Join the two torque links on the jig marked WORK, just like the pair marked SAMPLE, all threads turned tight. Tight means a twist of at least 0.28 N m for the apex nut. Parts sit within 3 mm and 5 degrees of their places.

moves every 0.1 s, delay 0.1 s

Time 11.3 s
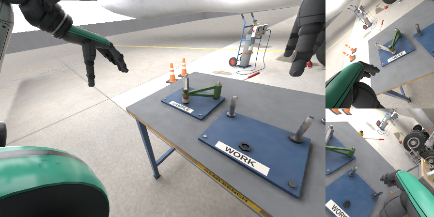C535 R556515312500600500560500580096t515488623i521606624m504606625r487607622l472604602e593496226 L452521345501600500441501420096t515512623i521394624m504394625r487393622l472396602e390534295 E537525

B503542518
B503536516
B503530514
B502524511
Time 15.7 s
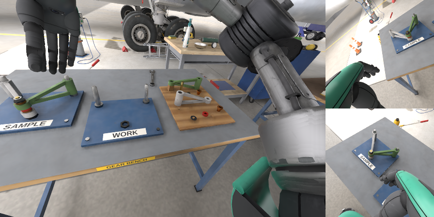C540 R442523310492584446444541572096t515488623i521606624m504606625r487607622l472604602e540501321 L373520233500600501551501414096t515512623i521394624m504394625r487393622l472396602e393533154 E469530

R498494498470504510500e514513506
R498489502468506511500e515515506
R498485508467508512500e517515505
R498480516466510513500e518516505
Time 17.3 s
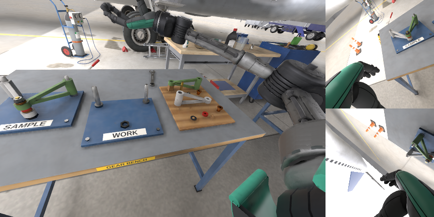C540 R466491386435426518429568519096t515488623i521606624m504606625r487607622l472604602e578525321 L373520233500600501551501414096t515512623i521394624m504394625r487393622l472396602e393533155 E469530

R576489539473531521500
R582491530475530524500e531505479
R587493521478530527500e530501477
R587492512479527533500
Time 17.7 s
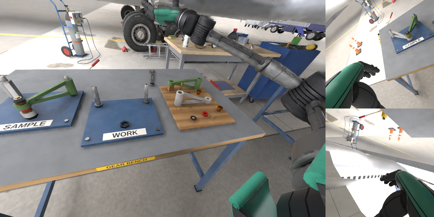C540 R500488403478430568420552529096t515488623i521606624m504606625r487607622l472604602e591528313 L373520233500600501551501414096t515512623i521394624m504394625r487393622l472396602e393533154 E469530

R571498510475520542500
R543504513470510550500
R516510514468502555500
R500513512468499555500e488494511
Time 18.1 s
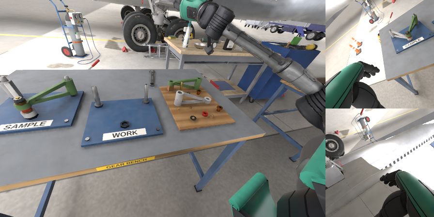C540 R527490409531467589407510536096t515488623i521606624m504606625r487607622l472604602e597528308 L373520233500600501551501414096t515512623i521394624m504394625r487393622l472396602e392533155 E469530

R492514507469499554500e488491510
R487512501471499552500
R482513498470500549500
R483516499468502544500
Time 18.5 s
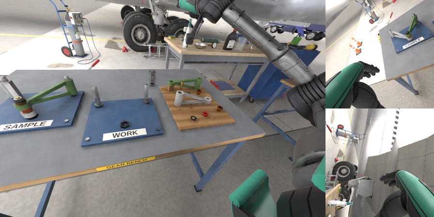C540 R524498412529534589420457542096t515488623i521606624m504606625r487607622l472604602e592525312 L373520233500600501551501414096t515512623i521394624m504394625r487393622l472396602e393533155 E469530

R495525501466506532500
R512535502465509516500
R523540497465508504500
R523539490467504499500
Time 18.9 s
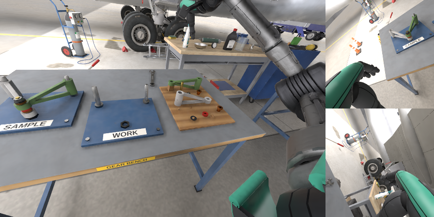C540 R524512411515580558444459572096t515488623i521606624m504606625r487607622l472604602e586524316 L373520233500600501551501414096t515512623i521394624m504394625r487393622l472396602e393533154 E469530

R519534484469500498500
R514528479471497499500
R509522478474494500500
R505515480479491502500
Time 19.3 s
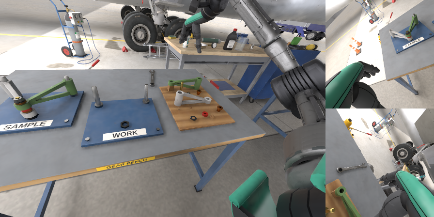C540 R531527402516597518443494582096t515488623i521606624m504606625r487607622l472604602e583523318 L373520233500600501551501414096t515512623i521394624m504394625r487393622l472396602e393533154 E469530

R500509485484489504500
R497504490490489505500
R495500494495490506500
R495498498498491507500
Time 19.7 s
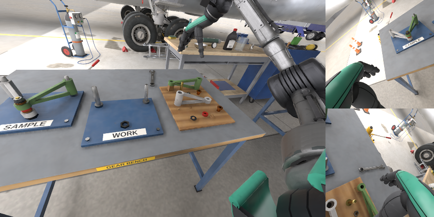C540 R530530395509600500430507572096t515488623i521606624m504606625r487607622l472604602e581523319 L373520233500600501551501414096t515512623i521394624m504394625r487393622l472396602e393533154 E469530

R496497500500492507500
R497498500500494505500
R498499500500497503500
hold
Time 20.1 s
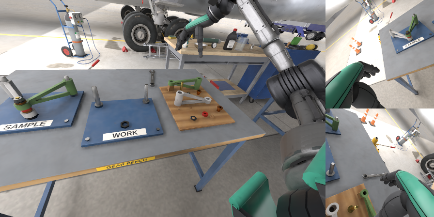C540 R528530395501600500423501564096t515488623i521606624m504606625r487607622l472604602e581524319 L373520233500600501551501414096t515512623i521394624m504394625r487393622l472396602e393533154 E469530

R500499500
hold
R500499500500499500500
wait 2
Ri501500500r500495501
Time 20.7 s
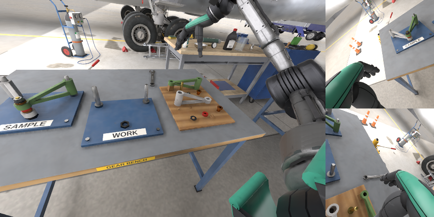C540 R528529395500600500422500563096t515488623i521606624m504606625r487607622l472604602e581524319 L373520233500600501551501414096t515512623i521394624m504394625r487393622l472396602e393533154 E469530

Rm501500500r500472499l501485506
Ri502500500m502500500r501440477l505454502
Rr502440452l507436478
Rr504464447l506451454
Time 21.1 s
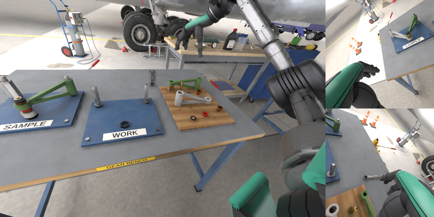C540 R528529395500600500422500563096t515488623i523605624m505606625r486561612l473573609e581524319 L373520233500600501551501414096t515512623i521394624m504394625r487393622l472396602e393533154 E469530

Rr503491466l504479458
Rr500500487l501499479
Rr500501497l500501493
R501503500t500504501i501493501m500496500l500501496 L503501503501501500500t500496501i500504501m500504500r500505500l500503502
